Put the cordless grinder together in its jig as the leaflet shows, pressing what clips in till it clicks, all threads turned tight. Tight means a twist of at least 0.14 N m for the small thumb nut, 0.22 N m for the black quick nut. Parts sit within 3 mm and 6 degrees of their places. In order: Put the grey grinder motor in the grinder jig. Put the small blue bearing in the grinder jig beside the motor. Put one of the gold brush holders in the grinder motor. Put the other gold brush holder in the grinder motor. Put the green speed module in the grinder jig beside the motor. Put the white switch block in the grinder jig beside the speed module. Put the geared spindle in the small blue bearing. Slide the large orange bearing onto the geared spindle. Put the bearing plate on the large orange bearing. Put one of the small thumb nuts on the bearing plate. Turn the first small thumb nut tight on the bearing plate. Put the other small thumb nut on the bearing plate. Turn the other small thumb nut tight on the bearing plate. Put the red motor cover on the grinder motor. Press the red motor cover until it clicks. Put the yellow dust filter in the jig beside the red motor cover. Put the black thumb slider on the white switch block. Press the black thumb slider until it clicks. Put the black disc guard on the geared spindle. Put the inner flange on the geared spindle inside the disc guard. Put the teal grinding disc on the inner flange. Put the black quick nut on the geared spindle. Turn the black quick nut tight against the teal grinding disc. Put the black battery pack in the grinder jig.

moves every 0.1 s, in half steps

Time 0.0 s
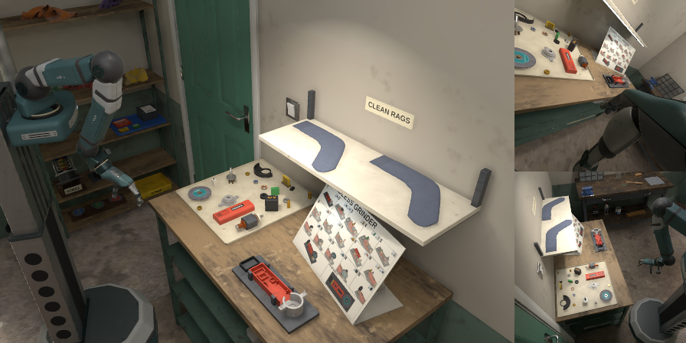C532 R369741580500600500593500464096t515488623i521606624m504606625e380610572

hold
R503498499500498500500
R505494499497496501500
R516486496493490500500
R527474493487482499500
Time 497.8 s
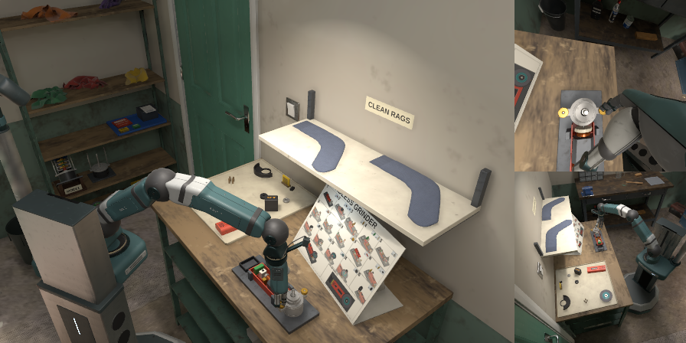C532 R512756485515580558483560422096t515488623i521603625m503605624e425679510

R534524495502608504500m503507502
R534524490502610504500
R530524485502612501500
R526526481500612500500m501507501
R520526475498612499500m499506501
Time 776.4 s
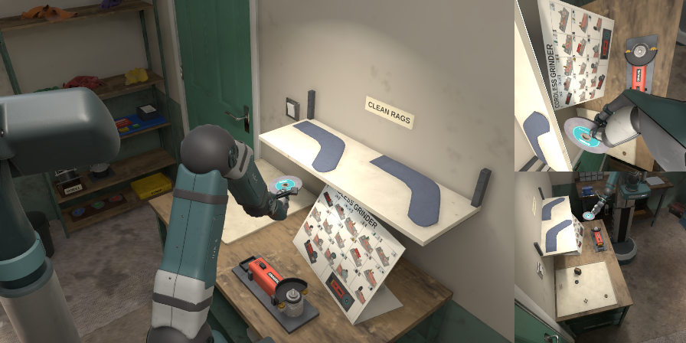C532 R513692515523501597513599496000t516540624i522552625m504552625e474597413

B492500500
hold
hold
R500500500
hold
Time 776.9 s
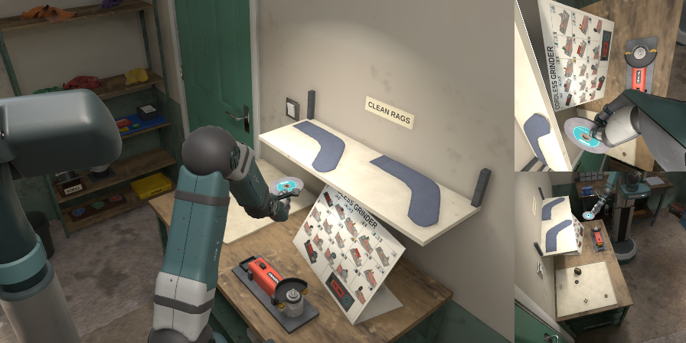C532 R513692515523501597513599496000t516540624i522552625m504552625e475597412

hold
R500506496
R500516488
R502540471500502500500
R502562454500504500500
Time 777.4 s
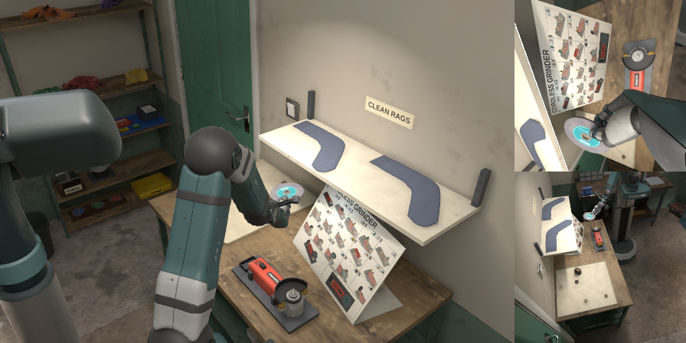C532 R513698511524501597513599496000t516540624i522552625m504552625e476597413

R502580443500504500500
R503588437500506500500
R504594432500506500500
R504594432500506500500
R504594432500506500500
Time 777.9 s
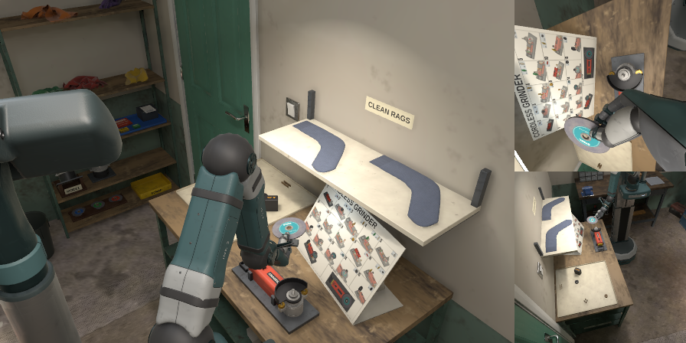C532 R514721494529501596513599495000t516540624i522552625m504552625e482606423

R504592432500506500500
R506592433500508500500
R506592433500508500500
R504592435500508500500
R503590441500506500500
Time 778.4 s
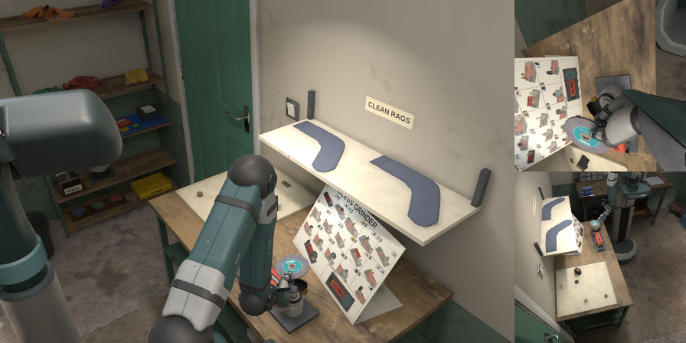C532 R515744478534500594513599495000t516540624i522552625m504552625e492625435

R501582456500506500500
R502568473
R503544488
R500526496
R500510500
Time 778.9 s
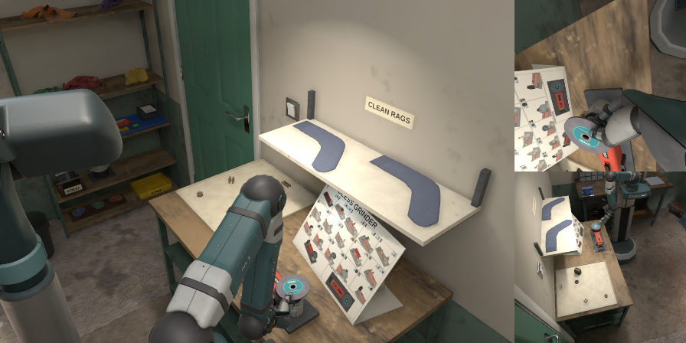C532 R515757473536500593513599495000t516540624i522552625m504552625e497641441

hold
hold
Rt503524489
hold
R500498500
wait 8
R500500500497500501500
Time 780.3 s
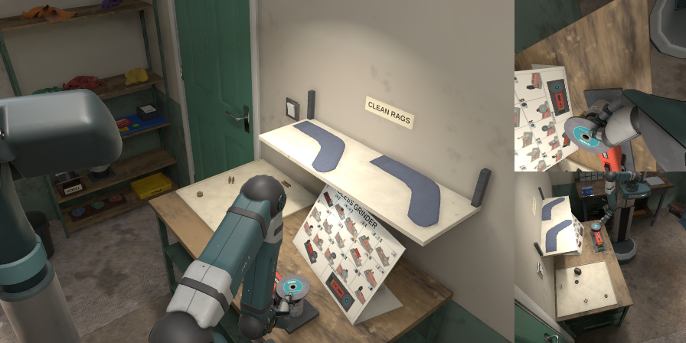C532 R516757473536501593512599495000t516540624i522552625m504552625e497642442

hold
R500502500496500502500
R501504498495500501500
R500502500495500501500
R500502500496500502500
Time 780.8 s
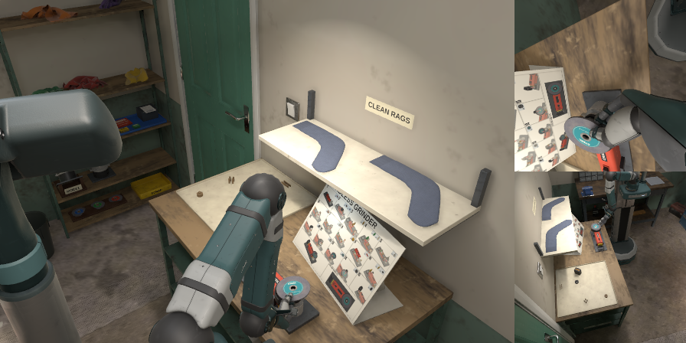C532 R516758473536505593511599491000t516540624i522552625m504552625e497640441

R500500500
hold
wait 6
R500502500
R500506500
R500512500
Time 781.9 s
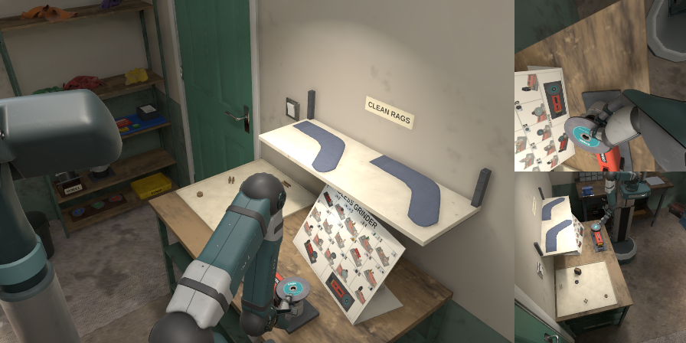C532 R516758473536506593510599490000t516540624i522552625m504552625e497640441

R500514500
R500512500
R500508500
hold
hold
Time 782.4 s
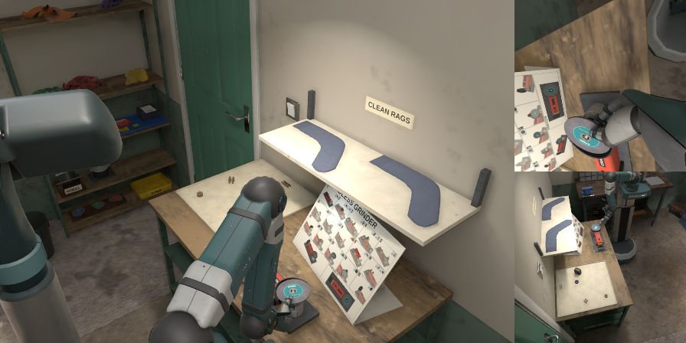C532 R516761473536506593510599490000t516540624i522552625m504552625e497643442

hold
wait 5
R499500497t504529485i498483491m501490494
R499502497t506540474i497474485m501485491
R499504497t506542473
R499506497i499473485
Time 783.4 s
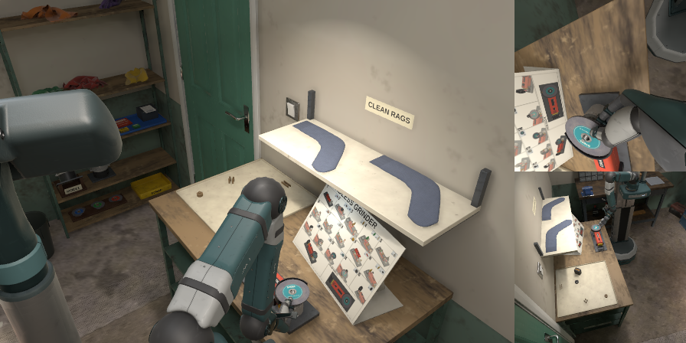C532 R516762472536506593510599490000t516541623i520552625m503552624e497643442

R501506498m501485491
R500504500
R500502500
Ri498472484
R502500501
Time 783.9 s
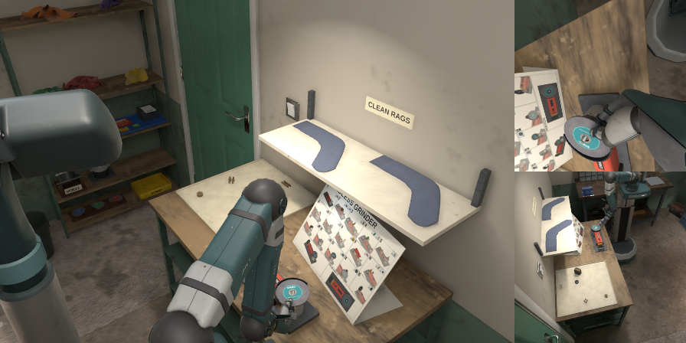C532 R516762472536505593511599490000t516541623i521552625m506552624e498644442

R501500503
R501500503
R501500503
R501500503
R501500503
hold
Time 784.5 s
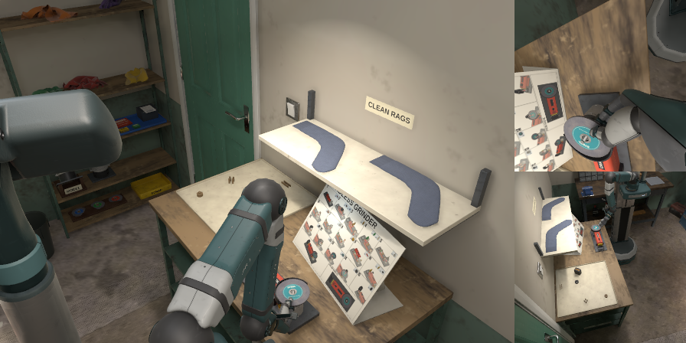C532 R516763472536506593510599490000t516541623i521552625m506552624e498644442

R502498501
R500498500
R500498500m499486492
hold
Rt504533482i498478489m499489494
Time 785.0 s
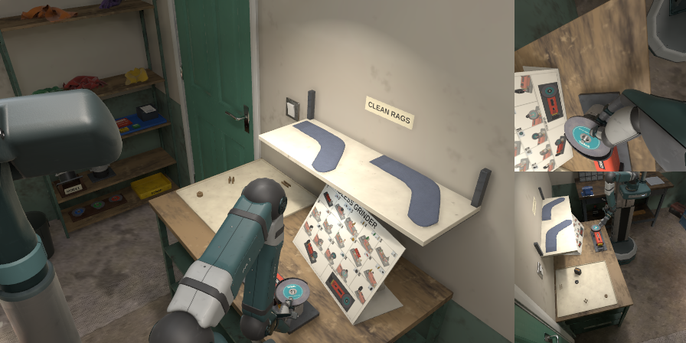C532 R516762473536506593510599490000t516541623i521552625m506552624e497644442

Rt501512496i499492497m499496498
Rt500499500i500501500m500501500
Rt500497500i500503500m501503500
Rt500496500i500505500m501505500
Rt499494500i500508500m500508500
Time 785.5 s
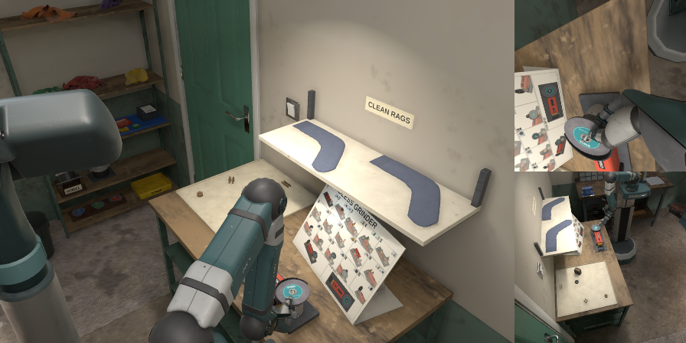C532 R516762473536506593510599490003t516537624i521555625m506555625e497644442

Rt499494501i500506500m499506501
Rt499497501
hold
R498500496m499500500
R496500491
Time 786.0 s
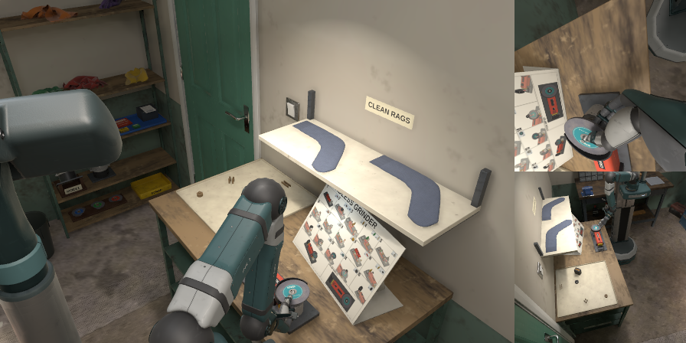C532 R516762472536506593510599490014t515532625i521561625m505561625e497644442

R494500482
R493498477
R491494476500502500500
R491488476
R493476481
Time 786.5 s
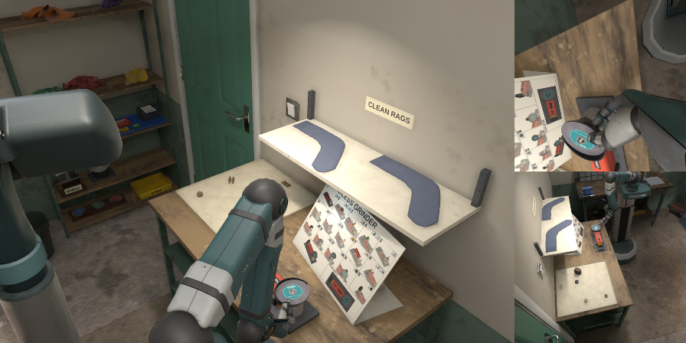C532 R514761467537506593510599490014t515533625i521561625m504561625e498644442

R495466490
R498470496
R499480497
R500490500
hold
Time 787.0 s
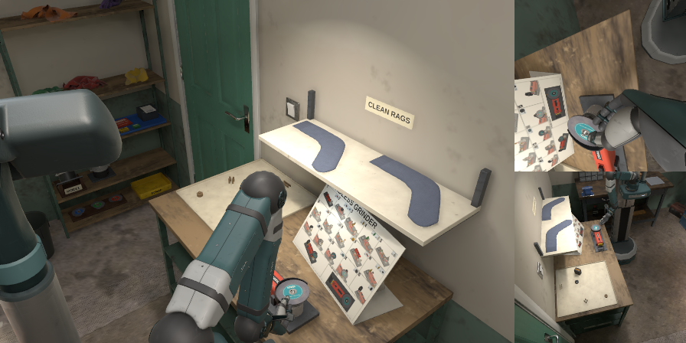C532 R513755465537506593510599490014t515533625i521561625m504561625e497638440

hold
hold
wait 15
R500506500
R501514503501500498500
R501526505503500499500
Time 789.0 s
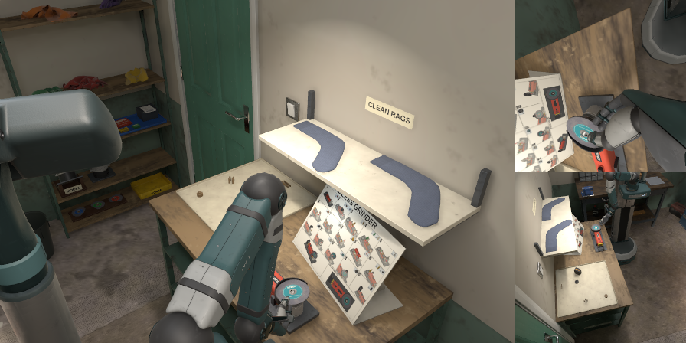C532 R513756466537505593511599490014t515533625i521561625m504561625e497639441

R501534510
R503528514
R506516520500498500500
R509506524
R509504524
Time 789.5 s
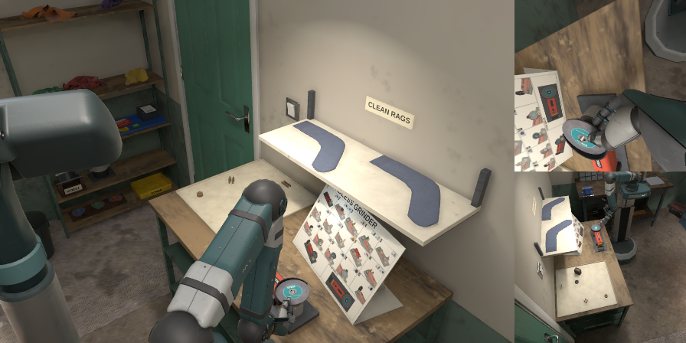C532 R514762470536504593511599491014t515533625i521561625m504561625e498645442

R507500519
R504500512
R501500505
hold
hold
Rt500507500i500495500m500495500
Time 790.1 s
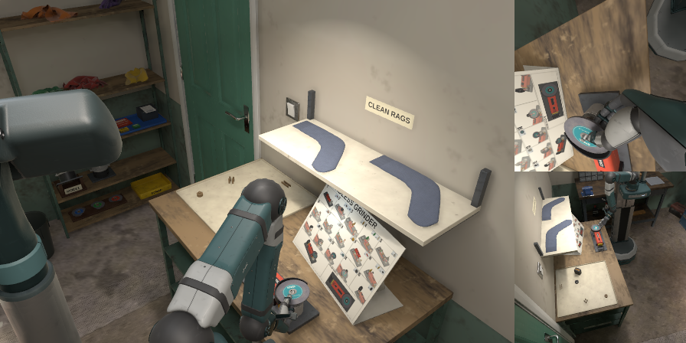C532 R515762473536504593511599491013t515533625i521561625m504561625e497645442

hold
Ri500495500m500495500
Rt500506500i500494500m500495500
Ri500495500m500495500
Rt500503499m500497500
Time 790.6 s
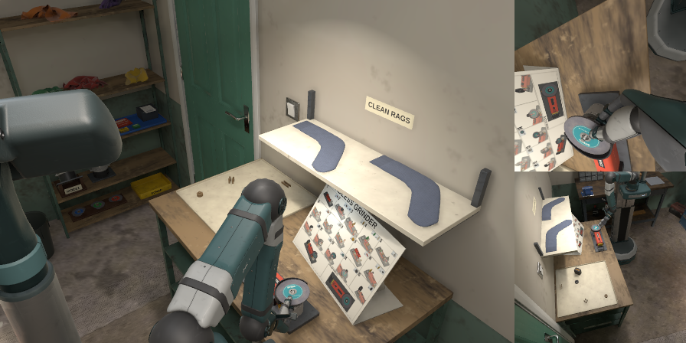C532 R515762473536504593511599491000t515539626i521554626m504554626e497645442

Rt500507497i500498498m500499498
R502500501t501510496i500497498m500499498
hold
Rt501508498i500496499
Ri499495498m500497499
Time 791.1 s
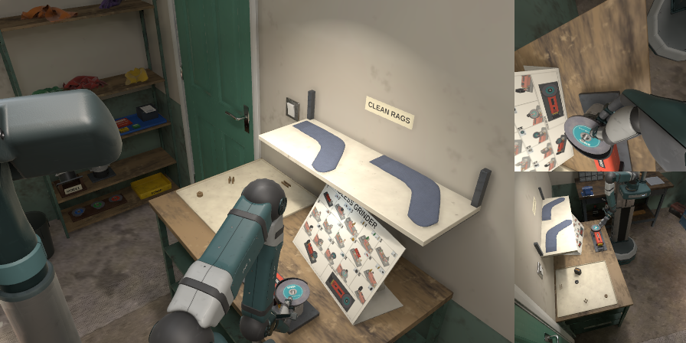C532 R516762473536504593511599491000t515541625i521555626m504555625e497645442

hold
hold
hold
R503500499
hold
